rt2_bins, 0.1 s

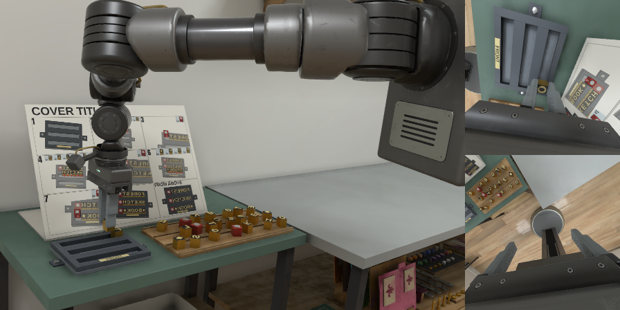R 317 8 451, 0 0 -100, 0 -100 0, 110. L 479 553 57, -1 0 -100, 95 30 -1, 20. Camera -509 710 430, 90 -39 -21, -37 -92 10

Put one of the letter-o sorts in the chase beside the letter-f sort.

0 128 128 128 128 128 128 0 128 128 124 128 128 128 255
